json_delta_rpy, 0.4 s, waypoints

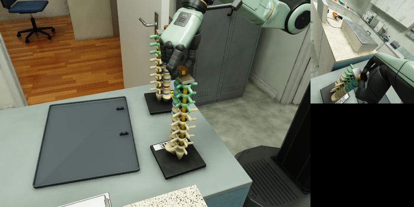R 711 68 338, 0 1 -100, 85 53 1, 10, tips 22 35 128, 24 77 130, 8 52 78, -13 50 69. Base. Camera 974 610 686, -26 -75 -60, -95 32 0

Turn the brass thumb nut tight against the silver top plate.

{"arm": {"position": {"x": -1.5, "y": -0.2, "z": -3.2}, "rotation": {"roll": -0.2, "pitch": 0.1, "yaw": -34.2}, "grip": 0.00, "thumb": {"thumb_x": 1.5, "thumb_y": 9.9, "thumb_z": -3.7}, "index": {"index_x": 1.8, "index_y": -10.3, "index_z": -4.1}, "middle": {"middle_x": 0.0, "middle_y": 1.6, "middle_z": -1.5}, "ring": {"ring_x": 0.0, "ring_y": 2.2, "ring_z": -1.3}}}
